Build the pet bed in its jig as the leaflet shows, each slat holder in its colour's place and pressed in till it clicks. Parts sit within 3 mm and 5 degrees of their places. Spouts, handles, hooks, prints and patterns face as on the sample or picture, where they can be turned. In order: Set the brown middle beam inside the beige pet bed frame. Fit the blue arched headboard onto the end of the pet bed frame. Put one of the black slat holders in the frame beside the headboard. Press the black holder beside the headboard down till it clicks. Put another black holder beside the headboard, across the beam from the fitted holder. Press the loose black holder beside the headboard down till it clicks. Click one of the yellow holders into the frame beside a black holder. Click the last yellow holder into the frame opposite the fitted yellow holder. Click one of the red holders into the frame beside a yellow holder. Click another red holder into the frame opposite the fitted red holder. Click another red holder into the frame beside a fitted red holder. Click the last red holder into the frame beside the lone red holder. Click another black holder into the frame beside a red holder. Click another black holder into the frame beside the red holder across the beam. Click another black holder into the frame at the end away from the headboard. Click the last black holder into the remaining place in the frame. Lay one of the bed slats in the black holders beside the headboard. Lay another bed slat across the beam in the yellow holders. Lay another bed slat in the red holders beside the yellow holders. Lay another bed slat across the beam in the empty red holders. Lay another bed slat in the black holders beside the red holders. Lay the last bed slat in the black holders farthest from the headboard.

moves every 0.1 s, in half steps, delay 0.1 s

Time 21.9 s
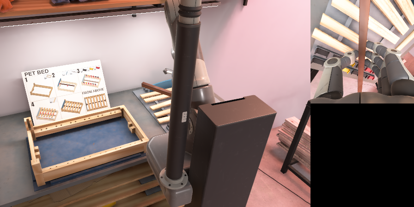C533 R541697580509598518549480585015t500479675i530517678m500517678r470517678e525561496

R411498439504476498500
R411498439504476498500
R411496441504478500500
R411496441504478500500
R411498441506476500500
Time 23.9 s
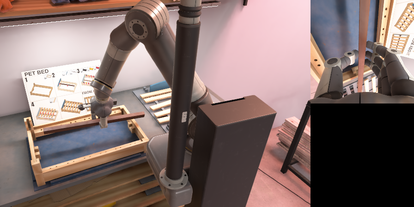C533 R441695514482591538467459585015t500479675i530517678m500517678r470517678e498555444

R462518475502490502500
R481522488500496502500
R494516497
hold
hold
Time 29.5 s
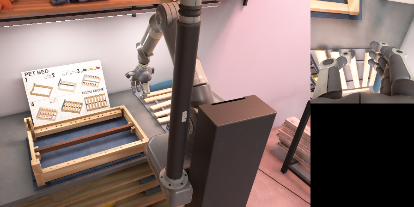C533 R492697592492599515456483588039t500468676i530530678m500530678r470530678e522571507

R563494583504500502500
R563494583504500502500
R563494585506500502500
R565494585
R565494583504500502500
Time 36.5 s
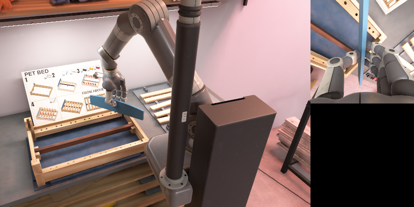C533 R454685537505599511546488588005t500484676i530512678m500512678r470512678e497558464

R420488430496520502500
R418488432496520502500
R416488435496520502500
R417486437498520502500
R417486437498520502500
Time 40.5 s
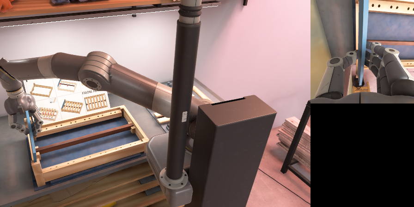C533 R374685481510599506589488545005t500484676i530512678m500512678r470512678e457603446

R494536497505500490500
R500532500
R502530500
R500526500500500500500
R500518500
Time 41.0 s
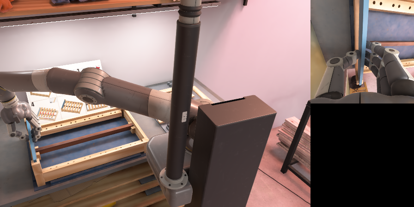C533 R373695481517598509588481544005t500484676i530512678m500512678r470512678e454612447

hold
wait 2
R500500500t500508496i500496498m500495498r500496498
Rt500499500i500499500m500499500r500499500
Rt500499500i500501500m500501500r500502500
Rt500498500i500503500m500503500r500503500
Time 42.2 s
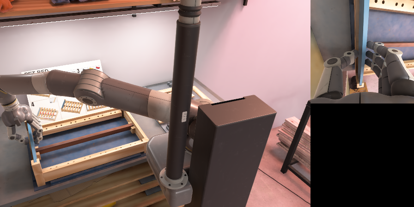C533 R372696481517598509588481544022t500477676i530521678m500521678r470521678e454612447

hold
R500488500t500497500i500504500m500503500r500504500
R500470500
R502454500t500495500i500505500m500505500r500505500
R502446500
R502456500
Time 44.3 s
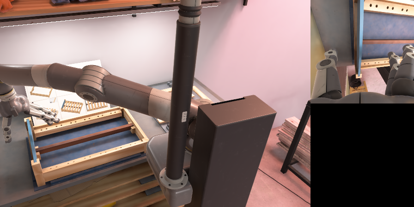C533 R373685481518598509588480544152t500410677i530620661m500590679r470624658e455609448

R504492502t500506499m500492500
R512480505t500511499m500488499
R529476512500500502500t500510499m500490499
R550480518502500504500t500509499m500490499
R566486523502500504500t500508500m500489500
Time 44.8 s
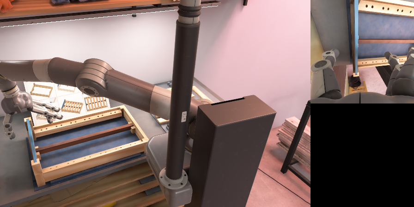C533 R379681483516598510588481544132t500420676i530624657m500576678r470624657e460597444

R577492528502500504500t500507500m500488500
R585498533502500504500t500507500m500488500
R591504535504500504500t500507500m500488500
R593508535504500504500t500507500m500488500
R591510535504500502500t500508500m500488500
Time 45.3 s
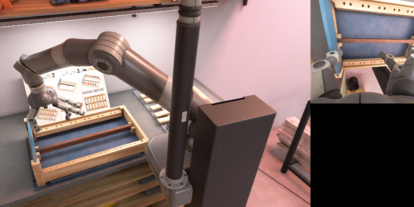C533 R402681492511599512589485544103t500431676i530624657m500557678r470624657e474575440

R591512535504500502500t500509500m500488500
R591512535502500504500t500509500m500488500
R591512535502500504500t500510499m500488500
R591512535504500504500t500510500m500488500
R587512533t500510500m500488500
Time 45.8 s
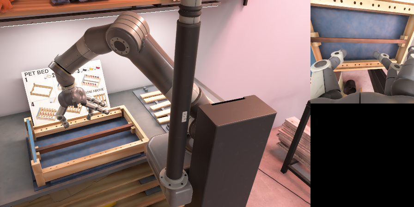C533 R427685502506599515589488544072t500444676i530624657m500539678r470624657e488562441

R589512533504500502500t500510500m500488500
R589514535504500504500t500511500m500495500
R591514535502500504500t500512500m500496500
R589512535502500504500t500512500
R589512535504500504500t500512500m500498500
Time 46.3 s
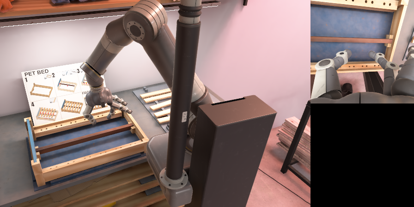C533 R449688511503598518589490544048t500457676i530624657m500529678r470624657e497556445

R589512535504500504500t500505500m500498500
R589512535502500504500t500505499i500498502m500491498r500498502
R591514535502500504500t500505500i500501500m500499500r500500499
R591514535504500504500t500507498i500499501m500494498r500499500
R589512535504500504500t500504500i500501500m500504501r500501499
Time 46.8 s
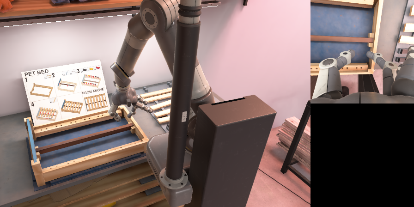C533 R474692521498598520589492544033t500468676i530625657m500523677r470623659e509550451

R589512535502500504500r500505496
R589514535502500504500r500505496
R589514535504500504500e535496531
R589512533504500506500e529498530
R587512533r500501499e527500532
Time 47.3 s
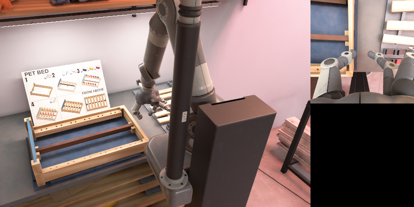C533 R501696532493597524589496544033t500470676i530624658m500526678r470624658e521547462

R583512533502500504500e529502536
R579514532502500504500e531502538
R579512530504498504500e529504538
R579512530504498504500e529506538
R581512532502500504500e525508540
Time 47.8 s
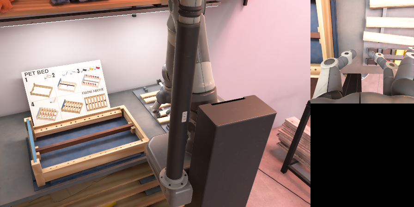C533 R523699541489596526589498545033t500470676i530624658m500526678r470623658e530548472

R583514533502500504500e524512542
R581514534504498504500e530512546
R577516530504498504500
R566518525
R548522518502500502500
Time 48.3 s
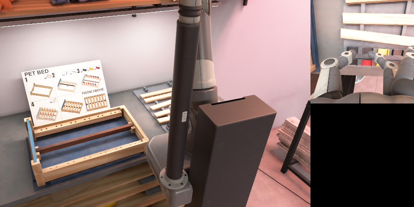C533 R543703549485595528589501545033t500470676i530624658m500527678r470623658e536551483

R527526510
R510522503
R502510502
hold
hold
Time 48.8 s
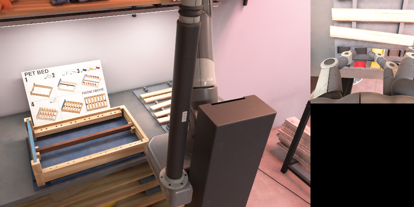C533 R548708551485595529589501545033t500470676i530624658m500527678r470623658e539555491

hold
R500524500500494500500
R498546500500490500500
R500542502
R500526502500498500500
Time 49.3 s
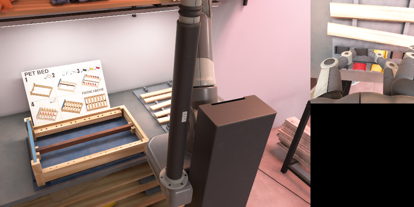C533 R548715551483595528587501549033t500470676i530624658m500527678r470623658e540559498

R500510498
hold
Rt500504501m500495500
hold
Rm500499500
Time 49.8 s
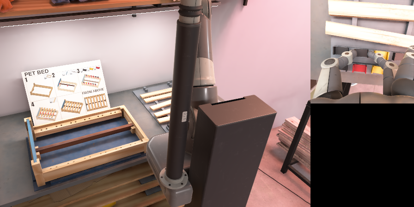C533 R548716551483594528587501549030t500473676i530624658m500526679r470623658e540560499

Rt500505500m500500499
Rt500506499
Rt500503499m500494498r500501499
Rt500504498i500497502m500490497r500498502
Ri500494505m500490498r500494505
R502504502t500504499i500493506r500493506
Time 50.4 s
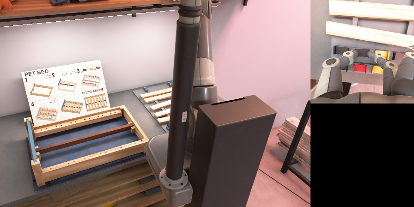C533 R548716551483594528587501549025t500476675i530620661m500523677r470622660e540560499

R502500502i500496503r500494505
R500490502r500496503
R500480500
R496468498t500502499i500498501m500497499r500499500
R486460497r500501499
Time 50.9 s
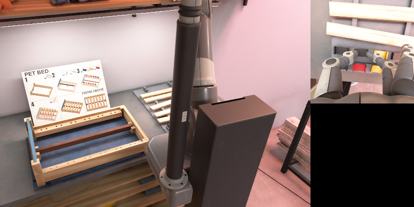C533 R548713551483595528587501549023t500475676i530614666m500522678r470613667e540557494

R463460493r500500499
R435466487498500502500t500502500i500498501r500498501
R412472483r500497502
R402478480498500502500
R396480480
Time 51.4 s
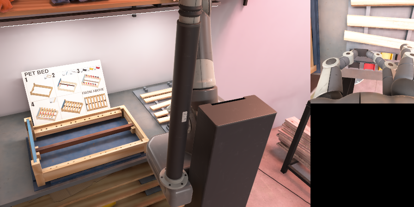C533 R532703548482595527587502549023t500475676i530610668m500522678r470611668e534551482

R398482480498502502500t500503499i500499500r500499501
R398482480498502504500i500498501m500496499r500497501
R396484480i500497502m500495499r500496502
R396484480498500504500i500496503r500496502
R396486480i500496503r500497502
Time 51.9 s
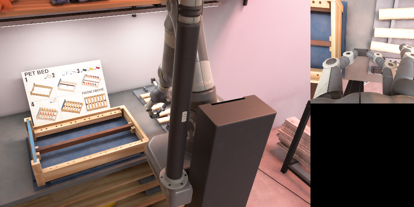C533 R506699543481594527587504548023t500475676i530608669m500522678r470607670e525549473

R396490480498500504500i500497502m500495498r500497502
R396494480i500498501r500497502
R396496480498502502500
R394496479498502504500
R396496478
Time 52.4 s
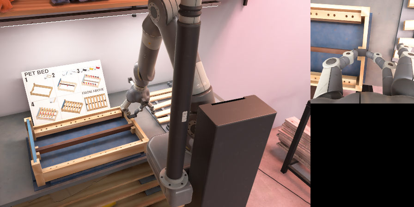C533 R474697536479594525588507548023t500475676i530603672m500522678r470603672e509552464

R398496480500500504500m500496499
R396496480i500502499m500497499r500503498e439526461
R396498480498500502500i500503498e439530461
R396498478498500504500i500502499m500496499
R398496480i500499500m500495498r500499500
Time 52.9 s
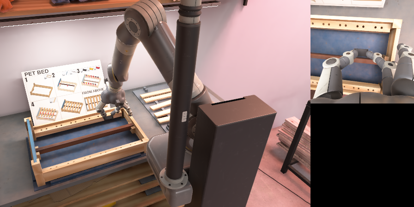C533 R445696530477594524588510547023t500475676i530605671m500522678r470605671e492560453

R398496480500500504500i500498501r500498501
R396498480498502504500i500499500m500496499r500499501
R396498480t500504499
R396496480500500504500i500499500
R396496480500500504500i500499501m500495498r500499501
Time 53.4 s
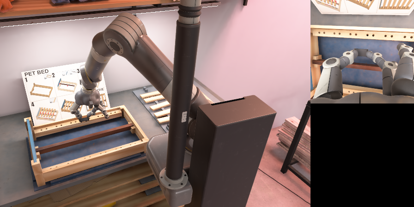C533 R416695524475594523588512546023t500475676i530604671m500522678r470604672e478571445

R396498480498500504500t500502499m500496498r500499500
R398498480i500502499m500497499r500502499
R398498480500500504500i500504498r500504497
R404502482500500504500i500505497r500504497
R418508485498500504500i500503498m500496499r500502499
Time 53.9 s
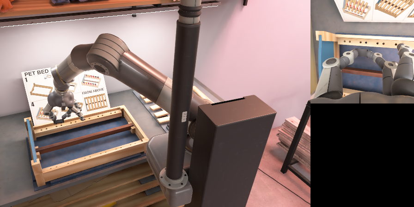C533 R390695519473594523588514545023t500475676i530605671m500522678r470605671e469582441

R441514491t500503499i500499500m500495498r500500501
R470522496i500497502r500498502
R490520499i500497502r500496502
R498508500m500496499r500499500
Rt500502499i500501499m500497499
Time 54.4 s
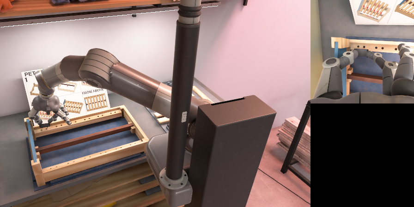C533 R376699516472593522588516545023t500475675i530605671m500522677r470605671e462592442

Ri500503498r500504498
Ri500504498r500504498
R497506506i500504498r500503498
R487516515
R484522519500502500500
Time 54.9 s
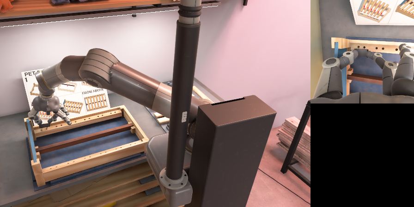C533 R375700517471593522588516545023t500475675i530609669m500522677r470609669e461594443

R491520513
R498514504
R500512498
R498512498
R498510500
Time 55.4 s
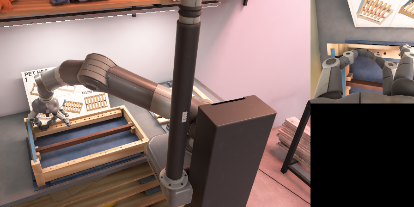C533 R373705519472593522588516544024t500475675i530609669m500522677r470609668e459598445

R500512500
R500516500
R498516502500500500500
Rm500497500
R500512500t500503500i500499501m500496500r500499501
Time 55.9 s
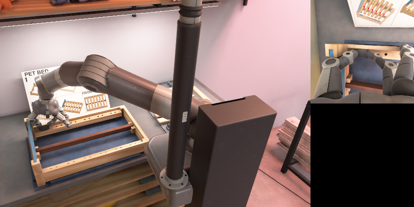C533 R373706520471593523588517544024t500475675i530609669m500522677r470609668e459599445

Rt500504499i500497502m500495499r500497502
Ri500496502r500495503
R500508498t500503499i500499500m500496499r500498501
R502502496t500501500i500508495m500500501r500507495
R502494496t500497500i500515490m500504501r500515489
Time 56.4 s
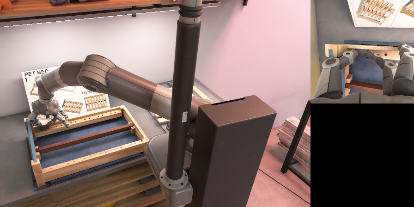C533 R373706520471593523588516544024t500475675i530609669m500522677r470608669e459598445

R500486498t500496500i500515489m500505501r500517487
R502482502500500496500t500495501i500510492m500505501r500512491
R508478505501500490500t500498500r500505496
R517484507503500482500t500499500r500502499
R523492510504502476500i500501499
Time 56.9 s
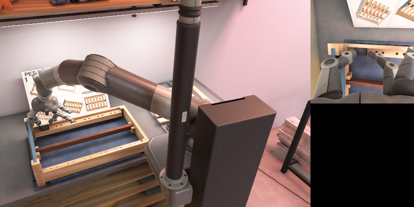C533 R374702520476594523589511544033t500471676i530624658m500527678r470624657e459598444

R521508510504502478500
R513524507503502482500
R506530505501500486500
R500526506
R498522504
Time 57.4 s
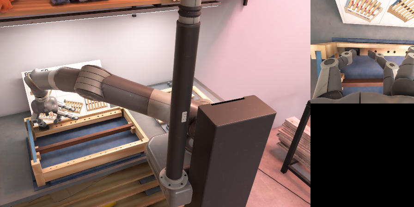C533 R378706522493596525590495544033t500471675i530625657m500527678r470625657e456607445

R500522504t500499501
R500528506
R503536508t500497502
R505536510
Rt500494503
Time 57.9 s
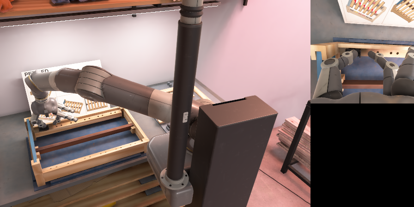C533 R377707522490596525589498545029t500475674i530625657m500527678r470625657e456608447

Rt500493504
hold
Rt500492505
R505540512t500491505
R505546512t500490505
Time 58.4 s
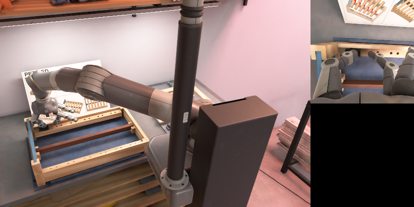C533 R377707522490597524589498545029t500475674i530625657m500527678r470625657e456608447

R505550514
Rt500489505
Rt500488505
Rt500487505
Rt500486505
R505552512t500485506
